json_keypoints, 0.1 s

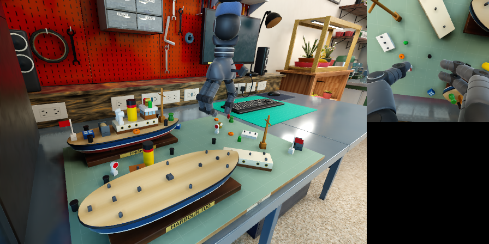R 765 -311 986, 0 0 -100, -19 98 0, 67, tips 0 -53 177, 15 36 165, -15 36 165. Camera 300 76 1174, 82 -44 -36, -47 -88 3
{"arm": {"points": [765.4, -311.1, 1105.5, 773.3, -353.9, 985.6, 756.4, -268.6, 985.5], "thumb": [0.0, -53.4, 176.7], "index": [15.2, 36.0, 164.8], "middle": [-15.2, 36.1, 164.8]}}

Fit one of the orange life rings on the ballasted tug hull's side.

{"arm": {"points": [781.0, -359.3, 1071.9, 793.1, -392.0, 952.0, 769.8, -326.9, 951.9], "thumb": [0.0, -42.0, 167.2], "index": [15.2, 26.4, 159.8], "middle": [-15.2, 26.4, 159.8]}}
